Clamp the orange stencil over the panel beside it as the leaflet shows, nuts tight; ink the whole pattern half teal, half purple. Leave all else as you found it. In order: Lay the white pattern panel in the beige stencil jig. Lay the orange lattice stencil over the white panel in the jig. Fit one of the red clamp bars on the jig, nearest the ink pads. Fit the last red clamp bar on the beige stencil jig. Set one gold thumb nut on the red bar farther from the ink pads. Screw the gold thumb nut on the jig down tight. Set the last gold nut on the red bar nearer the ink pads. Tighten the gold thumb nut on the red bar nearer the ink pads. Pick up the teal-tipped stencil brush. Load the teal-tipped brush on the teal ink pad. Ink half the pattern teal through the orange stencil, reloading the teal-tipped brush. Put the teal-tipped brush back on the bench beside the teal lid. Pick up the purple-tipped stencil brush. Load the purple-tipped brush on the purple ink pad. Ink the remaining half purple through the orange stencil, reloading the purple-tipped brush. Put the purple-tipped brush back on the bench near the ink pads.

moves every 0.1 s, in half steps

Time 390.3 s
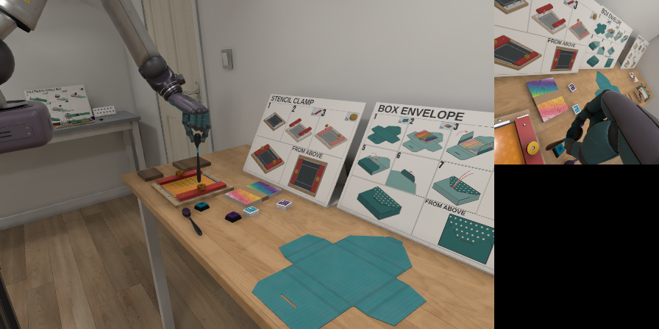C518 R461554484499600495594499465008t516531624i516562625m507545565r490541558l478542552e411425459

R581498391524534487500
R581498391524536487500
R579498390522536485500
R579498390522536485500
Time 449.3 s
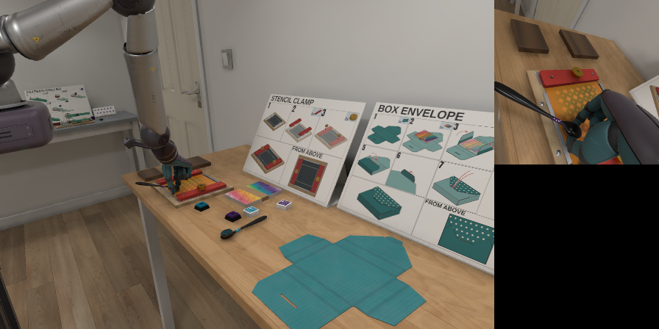C518 R435595492492600502526500596005t515534623i516564625m507545563r490543555l478542551e445464427

R498468500
R500452500
R505440497500502500500
R511434488500506500500
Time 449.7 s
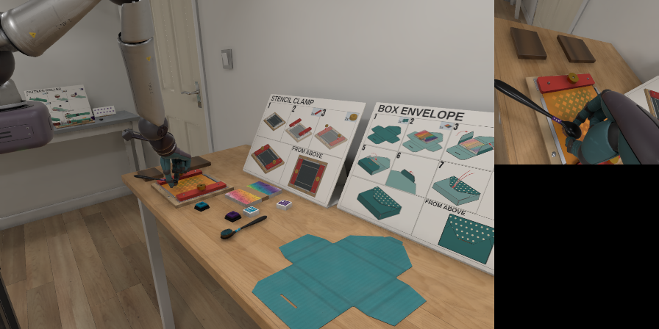C518 R435588492492600502527500596006t516534623i516563625m507545563r490543555l478542551e442458425

R525434475499512498500
R542442457499520496500
R560456441498528493500
R576470426498534493500
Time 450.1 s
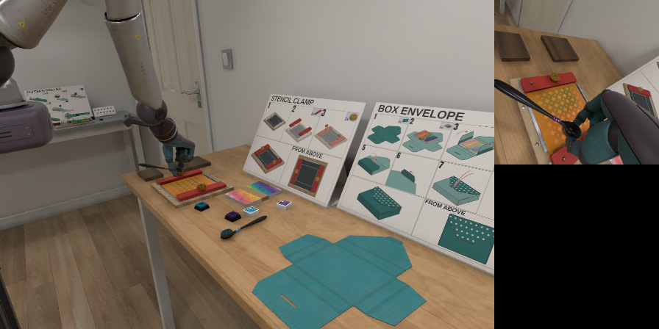C518 R442578486494600502537500593006t516534623i516563625m507545563r490543555l478542551e437447419

R587484417496538493500
R592492412496542493500
R595496410494542492500
R594498412494542492500
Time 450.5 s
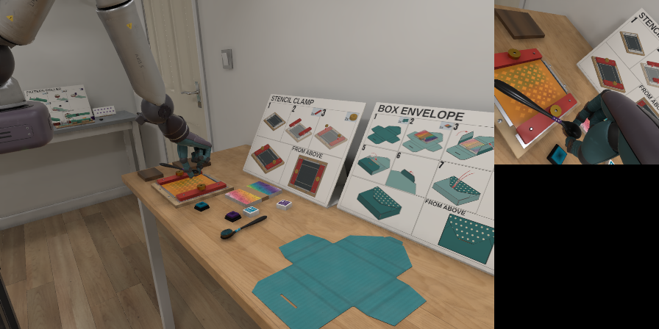C518 R458576471499600500558501581006t516534623i516563625m507545563r490543555l478542551e433443414

R594500412494542492500
R592504412492542492500
R584514420490538489500
R570524435487532486500
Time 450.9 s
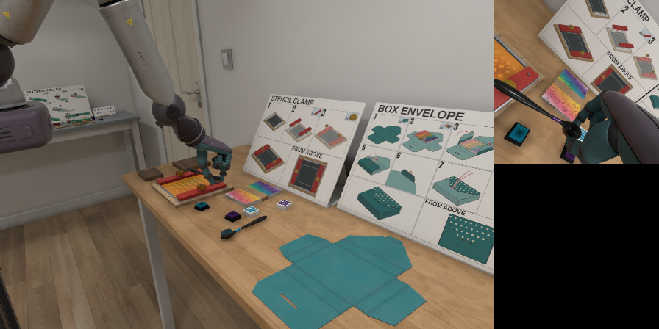C518 R474577456503600496577501564006t516534623i516563625m507545563r490543555l478542551e433443415

R549534454483522485500
R530538472479514484500
R514534487481508487500
R503526495484502490500
